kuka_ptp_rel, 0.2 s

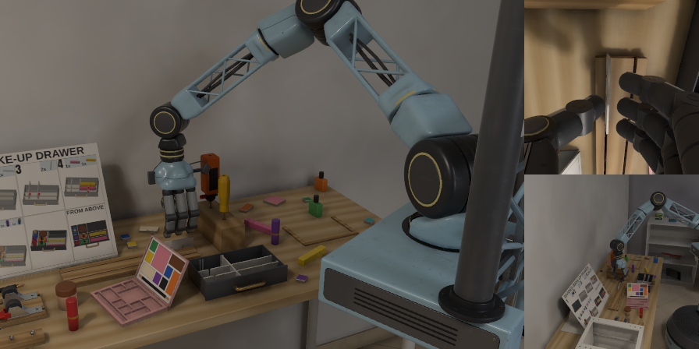R joints 29 60 42 90 -44 53 -128, 774 -19 84, -9 4 -100, -91 40 9, 12, tips 0 -19 175, 30 16 178, 0 16 178, -30 17 178. Torso joints 537. Base. Camera -289 971 782, 58 -73 -36, -78 -63 3

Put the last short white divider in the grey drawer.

PTP_REL {A1 -0.02, A2 0.09, A3 0.07, A4 -0.12, A5 0.04, A6 0.23, A7 -0.27}
GRIP(12.3)
